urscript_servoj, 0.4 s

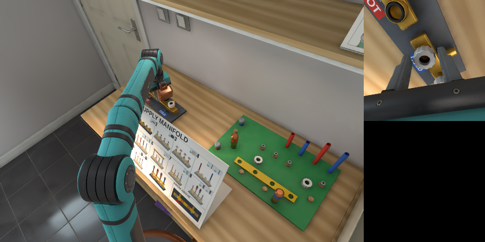R joints -44 17 81 0 81 149, 613 538 79, 0 0 -100, 97 -26 0, 43. Base. Camera 269 -177 833, 32 54 -78, 76 -64 -13
servoj([-0.7727, 0.2999, 1.4215, -0.0017, 1.4193, 2.6027])
rq_move(156)
set_base([0.000, 0.000, 0.0000])

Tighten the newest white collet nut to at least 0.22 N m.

servoj([-0.7706, 0.3000, 1.4208, 0.0038, 1.4187, 1.6210])
set_base([0.000, 0.000, -0.0001])
